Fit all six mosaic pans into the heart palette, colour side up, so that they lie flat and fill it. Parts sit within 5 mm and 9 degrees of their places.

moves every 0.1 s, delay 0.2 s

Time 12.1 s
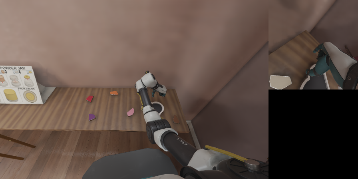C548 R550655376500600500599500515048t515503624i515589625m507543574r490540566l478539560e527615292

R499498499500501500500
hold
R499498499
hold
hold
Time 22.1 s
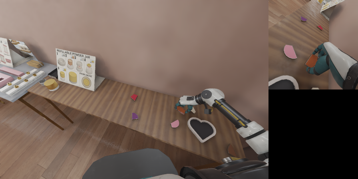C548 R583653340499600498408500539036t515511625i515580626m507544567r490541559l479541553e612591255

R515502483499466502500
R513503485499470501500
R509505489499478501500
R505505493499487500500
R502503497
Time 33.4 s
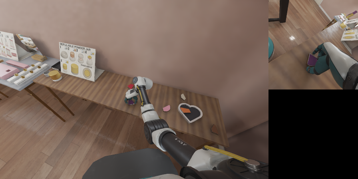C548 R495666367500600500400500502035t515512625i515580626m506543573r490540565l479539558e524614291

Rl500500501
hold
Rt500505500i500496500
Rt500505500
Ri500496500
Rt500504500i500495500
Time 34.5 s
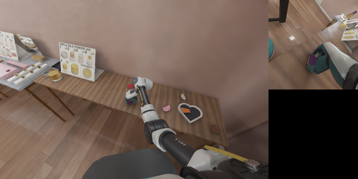C548 R495666367500600500400500502027t515517625i515575626m506543574r490540566l478539560e525614291

Rm500500497
R500495499t500508499i500493499m500500497r500500497l501500497
R500489499i501493499m500500497r500500497
R505481498m500500497r500500497l500500498
R515474496500502500500
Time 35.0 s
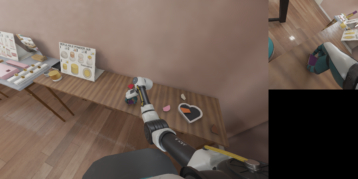C548 R495665367500600500400500502026t515518624i515574626m506543571r490540563l479539557e525614291

R531473494500503500500t501507499m500500497r500501498l500501498
R547478491500505500500
R557486490500505500500
R561491489500506500500
R561493489500505500500
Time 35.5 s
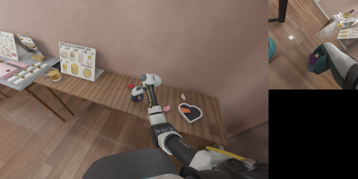C548 R509655364500600500400500507026t515518624i515574626m506543567r490541560l479540554e532618289

R560494489500505500500
R560495489500505500500
R560496489499506500500
R561497488499506500500
R562497489500505499500
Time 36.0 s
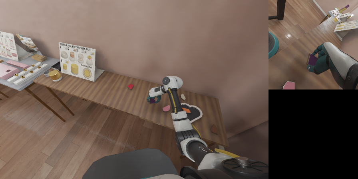C548 R538653359500600501401500515026t515518624i515574626m506543567r490541560l479540554e559621281

R562498488500505499500
R561498489500505499500
R560499489500506498500
R561499489500506497500
R561499489500506497500
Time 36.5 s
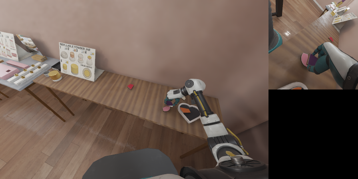C548 R568652353501600500403501524026t515518624i515574626m506543567r490541560l479540554e588612272

R560499489500505496500
R560500489500505496500
R560501489500506496500
R557503489500506497500
R551505490500505498500
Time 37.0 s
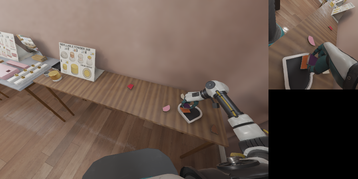C548 R599653347507600499406507534026t515518624i515574626m506543567r490541560l479540554e607596265

R537508493500503499500
R519510496500502499500t499506499m500501500r500501499l500500499
R505510498
hold
hold
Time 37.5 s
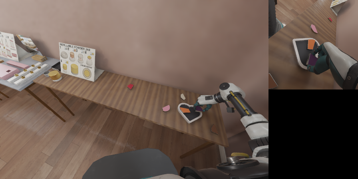C548 R617658344509600499409509540026t515518624i515574626m506544566r490541559l478541554e610590264

hold
R498499499
R497501499501501500500
R497501499
R498501499
R498503500t501507499
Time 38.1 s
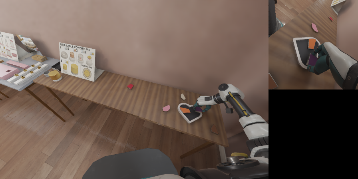C548 R617659344509600499409509540026t514518624i515574626m506544567r490542559l478540553e610591264

R498505500
R499506499
R500504499
R500503499
R501501500
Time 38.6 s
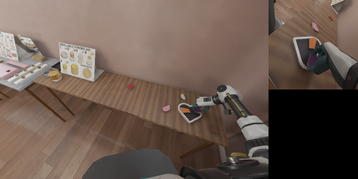C548 R617662344509600500409509541026t515518624i515574626m506544567r490542559l478540553e609593265

R500500500
R500499500
R499499499
hold
hold
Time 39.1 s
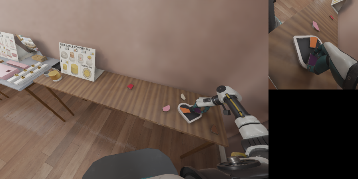C548 R618663344509600500409508541026t515518624i515574626m506544567r490542559l478540553e607594266

hold
Rt501503500i500497500
Rt501500500i500499500
Rt500498500i500502500
Rt499496500i500504500
Rt499496500i500505500
Ri500504500m500500501r500500501l500500501
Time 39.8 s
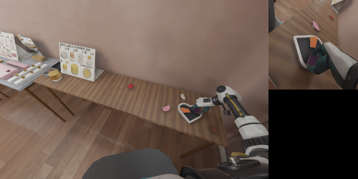C548 R618663344509600500409508541028t515517624i515575626m506544567r490542559l478540553e607594266

Rt500499500m500499504r500498503l500500502
Rm500499505l500500503
Rm500500505r500498503l500500503
Rm500500504r500500502
Rr500500502l500500502
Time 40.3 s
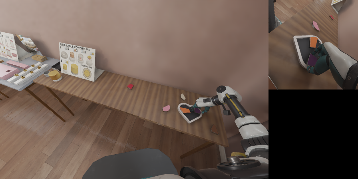C548 R618663344509600500409509541033t515513624i515580626m506543570r490540561l478540555e607594266

Rr500500502
Rr500500502
R499497499r500501502l501499502
R499492499
R497485501l501499501
R489477507500504501500
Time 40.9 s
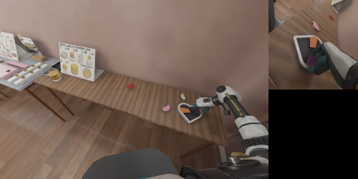C548 R618663344509600500409508541033t515513624i515580626m506543574r490540565l478540558e608594266

R479473516501509502500
R467477527501515504500
R458486535501518506500
R451493540501520506500
R450496541501520504500
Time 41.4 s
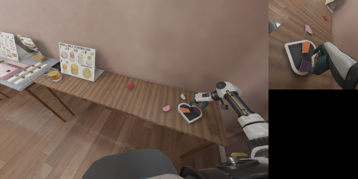C548 R611654350507600499414506550033t515513624i515580626m506543574r490540566l479539560e609592265

R449498541501520502500
R450500541501520501500
R455503537501519500500
R461506531501516499500
R474508520501511499500
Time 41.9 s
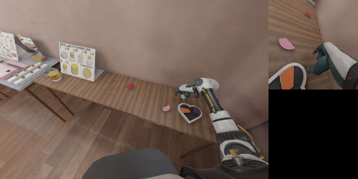C548 R588653370500600499435500576033t515513624i515580626m506543574r490540566l479539560e592607275

R485509510501506499500
R495506502
R498502499500501500500
hold
hold
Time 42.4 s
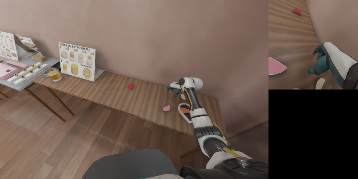C548 R577657380500600500449500586033t515513624i515580626m506543574r490540566l479539560e578613282

hold
B501501504
R499498499 B506504515
B512509532
B518514548
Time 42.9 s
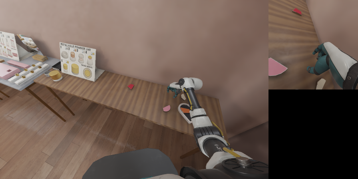C548 R576657380500600500450500586033t515513624i515580626m506543574r490540566l479539560e578613282

B522517560
B524519567
B525520570
B524520568
B521518560
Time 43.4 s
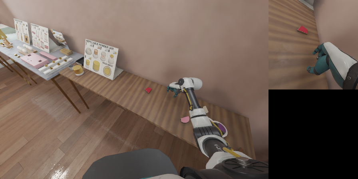C548 R576657380500600500449500586033t515513624i515580626m506543574r490540566l479539560e580613278

B517514549
B512509534
B506504516
hold
hold
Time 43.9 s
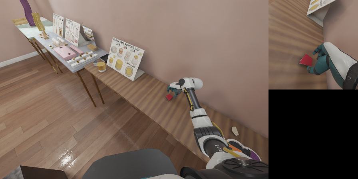C548 R577657379500600500449500586033t515513624i515580626m506543574r490540566l479539560e580613280

hold
hold
hold
hold
hold
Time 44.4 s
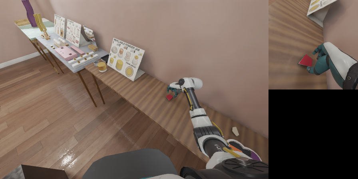C548 R576657380500600500449500586033t515513624i515580626m506543574r490540566l479539560e577613282

hold
R499504499t500497500i500503500
R497510499500499500500t500496500i500504500
R496517499
R498518499501499500500
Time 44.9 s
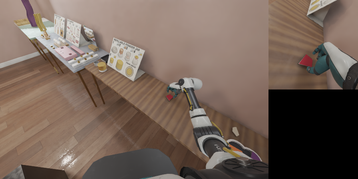C548 R576658380500600500449500586035t515512624i515582626m506543574r490540566l479539560e577613282

R499515499
R499509499
R499503499
hold
hold
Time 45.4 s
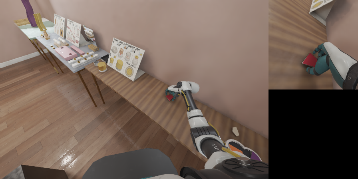C548 R576666380500600500448500586039t514510624i515584626m506543574r490540566l479539560e575614283

Rt501506500i500496500
hold
hold
Rt500504500i500495500
Rt500503500i500495500
Rt500503500i500495500
